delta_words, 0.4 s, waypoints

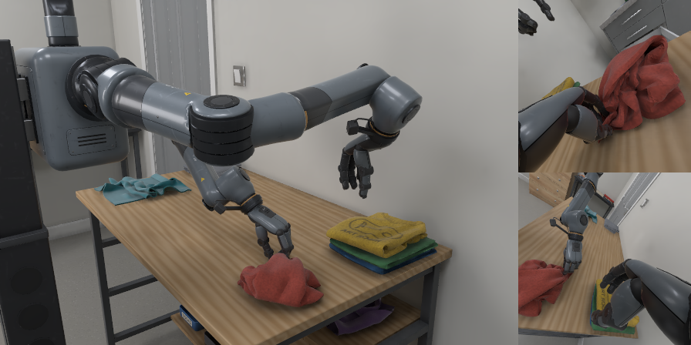R 206 308 914, -1 100 -1, -28 1 96, 44, tips 17 17 124, 26 77 125, 6 77 124, -15 77 121. L 30 535 1026, 9 99 -6, -87 11 47, 11, tips 17 -40 124, 26 -76 124, 6 -59 125, -13 -47 121. Base. Camera 1335, -1 29 96, 100 2 0

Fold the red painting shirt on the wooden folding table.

R right 1 down 1 tipaway 0 close 1t500500500i500500500m500501500r500500500 L left 1 down 6 away 1 tipleft 1 close 11t503474489i499513498m500508497r499487500
